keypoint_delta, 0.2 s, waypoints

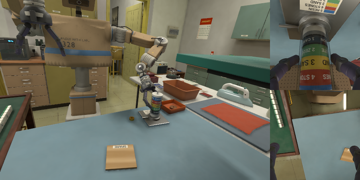R -351 72 527, 0 100 0, 95 0 33, 126, tips 0 -74 146, 0 74 147. L 143 333 672, 38 71 -60, 84 0 54, 54, tips 0 35 145, 0 -35 146. Base. Camera 425, 3 35 94, 100 -8 0

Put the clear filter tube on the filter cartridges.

R500500500500500500500500500 L499498503503500500493500496t500504500i500496500 B500499500
